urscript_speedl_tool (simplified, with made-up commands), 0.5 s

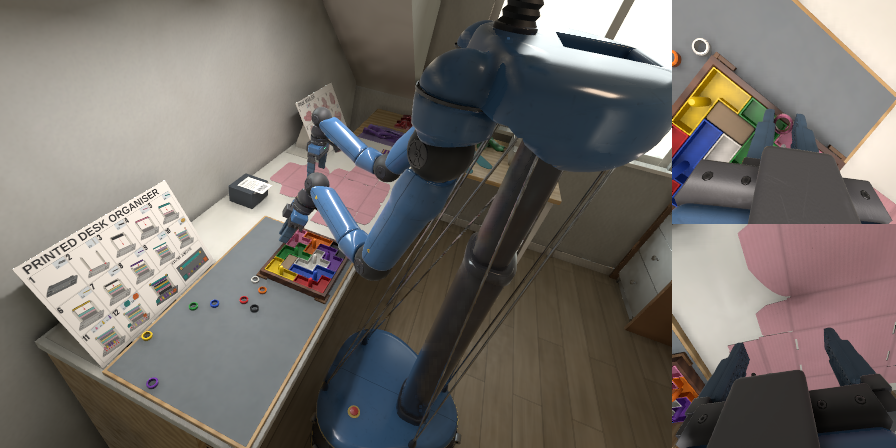R 9 729 1283, 0 100 0, 40 0 92, 94. L -78 781 918, -41 91 -5, -12 1 99, 24. Base. Camera 869, 8 61 79, 99 -12 0

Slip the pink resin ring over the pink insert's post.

right: speedl(in_tool([0.000, 0.000, 0.000, 0.00, 0.00, 0.00]), a=5)
right: rq_move(0)
left: speedl(in_tool([-0.073, 0.082, -0.031, 0.00, 0.00, 0.00]), a=5)
left: rq_move(255)
set_base([0.000, 0.000, 0.000])
